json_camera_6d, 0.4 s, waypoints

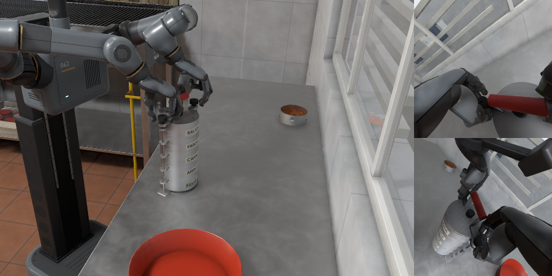R -125 -60 1148, -3 88 48, 99 -5 16, 31, tips 17 22 123, 26 70 124, 6 71 124, -13 40 65. L -41 -116 1255, -4 88 47, -100 0 -8, 32, tips 17 -23 123, 26 -71 125, 6 -71 125, -13 -40 65. Base. Camera 764, 3 -88 -47
{"right": {"position": [-0.125, -0.060, 1.148], "rotation": [-0.167, -0.477, 0.863, 0.985, -0.052, 0.162], "gripper": 0.031, "thumb": [0.017, 0.022, 0.123], "index": [0.026, 0.070, 0.124], "middle": [0.006, 0.071, 0.124], "ring": [-0.013, 0.040, 0.065]}, "left": {"position": [-0.041, -0.116, 1.255], "rotation": [0.068, 0.475, -0.877, -0.997, -0.001, -0.078], "gripper": 0.032, "thumb": [0.017, -0.023, 0.123], "index": [0.026, -0.071, 0.125], "middle": [0.006, -0.071, 0.125], "ring": [-0.013, -0.040, 0.065]}, "base": [0.000, 0.000, 0.000]}

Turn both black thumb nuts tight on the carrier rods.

{"right": {"position": [-0.126, -0.062, 1.149], "rotation": [-0.168, -0.475, 0.864, 0.985, -0.051, 0.164], "gripper": 0.031, "thumb": [0.017, 0.023, 0.124], "index": [0.026, 0.070, 0.124], "middle": [0.006, 0.071, 0.124], "ring": [-0.013, 0.040, 0.067]}, "left": {"position": [-0.041, -0.116, 1.256], "rotation": [0.088, 0.480, -0.873, -0.995, 0.010, -0.095], "gripper": 0.032, "thumb": [0.017, -0.022, 0.123], "index": [0.026, -0.071, 0.125], "middle": [0.006, -0.071, 0.125], "ring": [-0.013, -0.040, 0.067]}, "base": [0.000, 0.000, 0.000]}
